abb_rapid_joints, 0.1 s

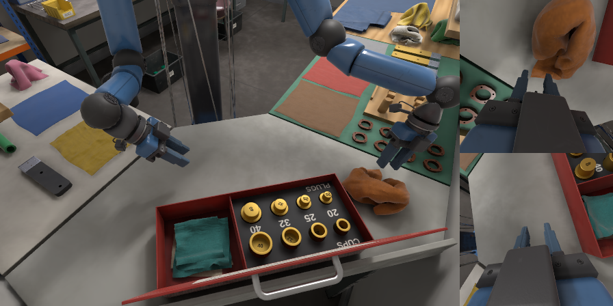R joints -4 17 94 41 -104 -75, 525 -44 118, -2 64 -77, 100 3 0, 32. L joints 41 39 54 18 -93 -43, 556 537 54, 19 -24 -95, -8 -97 23, 34. Torso joints 667. Base. Camera 947 58 625, -64 4 -77, 8 100 -2
T_ROB_R: MoveAbsJ [-3.6,16.6,93.7,41.5,-104.0,-75.5], vmax, fine, tool0;
T_ROB_R: g_MoveTo 32.1;
T_ROB_L: MoveAbsJ [40.8,38.5,53.9,17.6,-93.2,-43.1], vmax, fine, tool0;
T_ROB_L: g_MoveTo 34.0;
Set_torso [666.6];
Set_base [0.0,0.0,0.0];

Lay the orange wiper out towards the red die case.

T_ROB_L: MoveAbsJ [40.5,40.2,50.4,16.9,-92.7,-34.0], vmax, fine, tool0;
Set_base [0.2,0.0,0.0];
